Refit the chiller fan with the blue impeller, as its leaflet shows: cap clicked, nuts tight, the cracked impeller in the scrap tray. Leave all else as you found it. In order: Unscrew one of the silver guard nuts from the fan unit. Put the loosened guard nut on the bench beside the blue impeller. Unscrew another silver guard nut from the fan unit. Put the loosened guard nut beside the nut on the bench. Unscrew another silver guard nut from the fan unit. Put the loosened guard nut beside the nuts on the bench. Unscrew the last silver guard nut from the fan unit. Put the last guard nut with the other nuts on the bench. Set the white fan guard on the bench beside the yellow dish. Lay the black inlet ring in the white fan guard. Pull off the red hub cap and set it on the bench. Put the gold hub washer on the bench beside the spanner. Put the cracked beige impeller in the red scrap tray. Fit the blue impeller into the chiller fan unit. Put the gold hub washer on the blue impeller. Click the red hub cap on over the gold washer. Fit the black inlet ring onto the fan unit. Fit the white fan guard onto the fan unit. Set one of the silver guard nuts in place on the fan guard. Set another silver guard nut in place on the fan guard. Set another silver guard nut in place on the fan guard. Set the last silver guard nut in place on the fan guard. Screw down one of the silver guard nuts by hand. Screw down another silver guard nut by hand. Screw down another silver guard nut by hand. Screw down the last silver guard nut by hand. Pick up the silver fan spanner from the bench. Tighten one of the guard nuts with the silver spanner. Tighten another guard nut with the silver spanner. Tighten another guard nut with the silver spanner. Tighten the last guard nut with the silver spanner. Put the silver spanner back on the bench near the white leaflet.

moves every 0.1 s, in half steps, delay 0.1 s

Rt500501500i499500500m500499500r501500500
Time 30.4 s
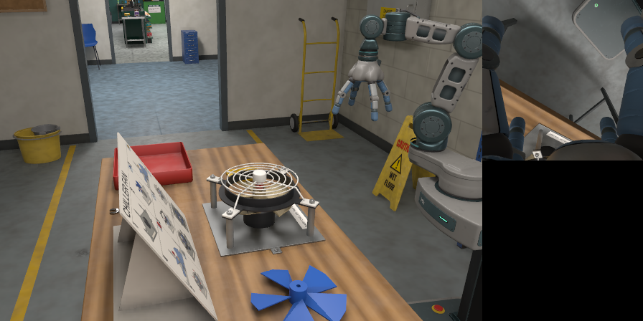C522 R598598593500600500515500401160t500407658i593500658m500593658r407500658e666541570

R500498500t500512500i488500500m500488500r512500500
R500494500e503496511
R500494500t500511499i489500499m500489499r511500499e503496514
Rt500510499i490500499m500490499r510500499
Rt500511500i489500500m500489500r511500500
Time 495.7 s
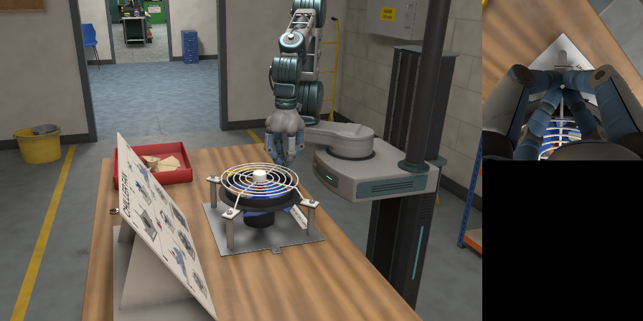C522 R528620535500600500538500408006t500487657i513500658m500512658r487500658e551522595

R500500500501388501500
R500500500500388500500
R500500500500386500500
R500500500501386501500
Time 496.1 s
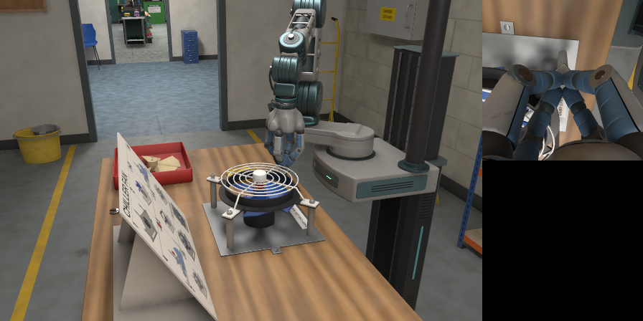C522 R528620535500600500597500476006t500487657i513500658m500512658r487500658e550522595

R500500500501388501500
R500500500500388500500
R500500500500388500500
R500500500500386500500
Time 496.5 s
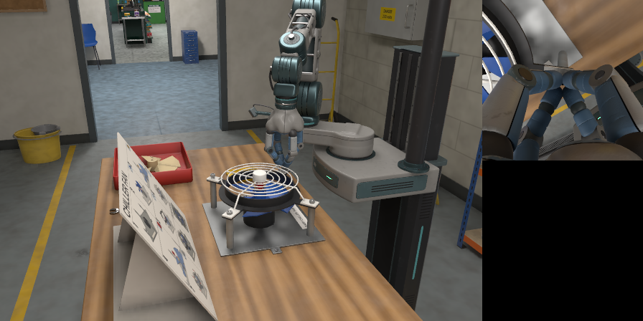C522 R528620535500600500583500556006t500487657i513500658m500512658r487500658e550522595

R500506500500412500500
R500516500500456500500
R500518500500516500500
R500510500499574501500
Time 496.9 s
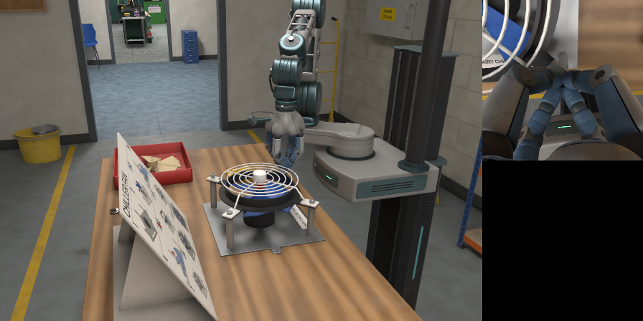C522 R528622535500600500560500580006t500487657i513500658m500513658r487500658e550522594

R500506500499610501500t500501500m500499499
R500506500500622500500
R500506500499624499500r501500500
R500504500499624499500
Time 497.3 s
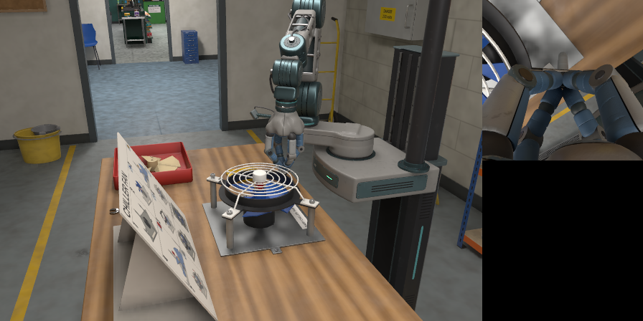C522 R528622535499600500598501520006t500487658i513500658m500513658r487500658e550522594

R500504500500624500500i498500500r502500500
R500506500500624500500r502500499
R500506500500624500500
R500506500499624499500t500502499i498500499m500498499
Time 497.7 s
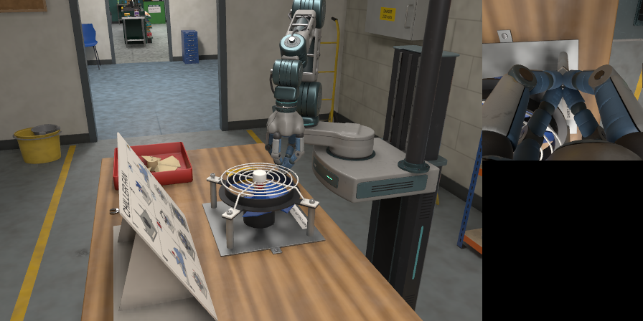C522 R528622535499600500577501436006t500487658i513500658m500513658r487500658e550522594

R500506500499624499500r502500499
R500506500499624499500i498500499
R499506499499624499500
R499504499501624499500e504496490
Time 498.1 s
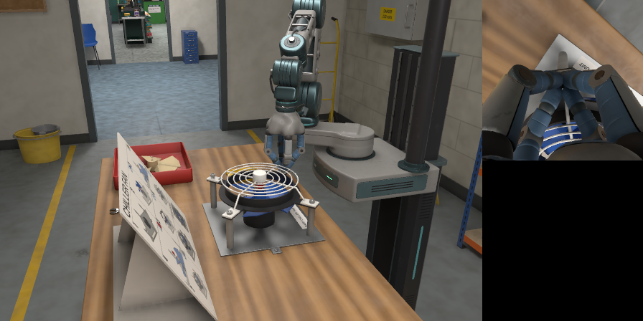C522 R528622535499600499498499400006t500488658i513500658m500512657r487500658e550522594

R500504500501624499500i497500499r503500499
R503506500497624500500
R500506497497624500500
R499504499499624499500
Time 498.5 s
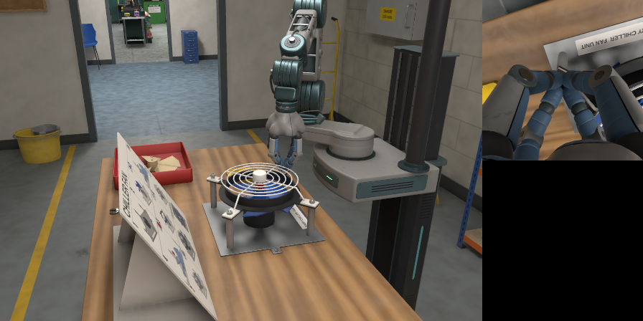C522 R528622535499600500414499449006t500487658i512500658m500513657r487500658e551522594

R500506500499624499500
R499506499500624500500t500503500m500497500
R500504500500624500500
R500506500499624501500t500503499
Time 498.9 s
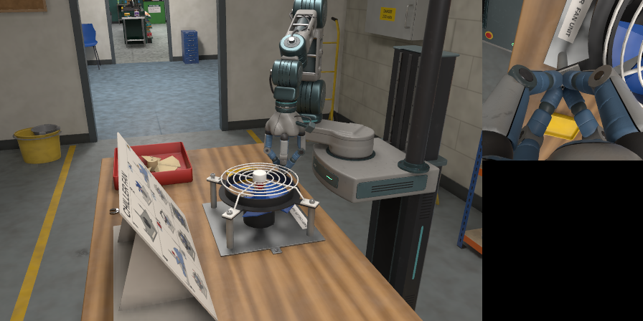C522 R528622535500600500407499535006t500488658i512500658m500513658r487500658e551522593

R500506500497624500500m500496499
R500506500499624499500m500496498
R500506500499624499500
R500506500500624500500r504500499
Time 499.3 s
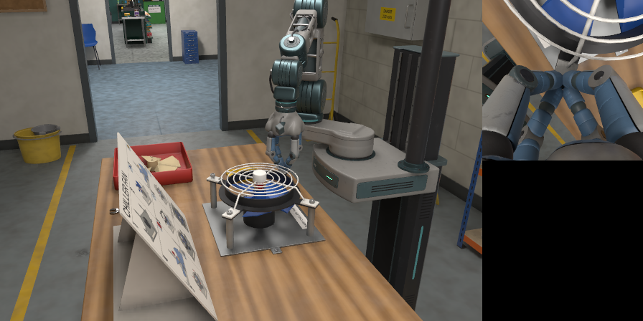C522 R528622535500600500459500591006t500488658i512500658m500513659r488500658e551522593

R500506500500598500500m500495497r504500498e509502494
R500506500500550500500
hold
hold
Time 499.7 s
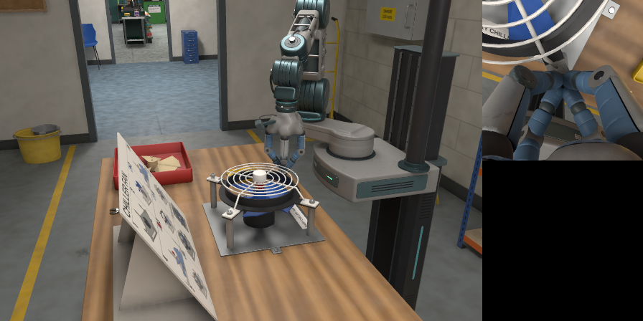C522 R528622535499600500513500599005t500488658i512500658m500512658r488500657e553522593

R500496500500454500500m500495498
R500486500500408500500
R500488500500390500500t500501499i498500499m500497499r502500499
R500494500500388500500t500500499i499500500m500499500r501500500
